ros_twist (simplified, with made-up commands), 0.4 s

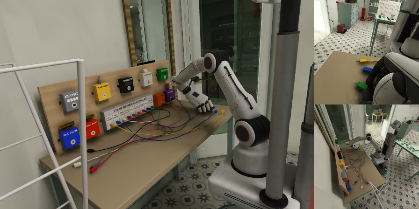R 456 -347 -3, -10 -41 -91, -98 22 0, 5, tips 25 47 153, 25 86 155, 9 61 104, -14 57 93, -30 56 84. Base. Camera -161 821 485, 65 -70 -30, -75 -65 -10

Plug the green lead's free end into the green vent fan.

twist: {linear: {x: 0.000, y: 0.000, z: 0.000}, angular: {x: 0.00, y: 0.00, z: 0.00}}
gripper: {position: 0.002}
thumb: {thumb_x: -0.001, thumb_y: 0.015, thumb_z: -0.003}
index: {index_x: 0.001, index_y: -0.013, index_z: -0.001}
middle: {middle_x: 0.000, middle_y: 0.000, middle_z: 0.000}
ring: {ring_x: 0.000, ring_y: 0.000, ring_z: 0.000}
little: {little_x: 0.000, little_y: 0.000, little_z: 0.000}
cmd_vel: {linear: {x: 0.000, y: 0.000}, angular: {z: 0.000}}
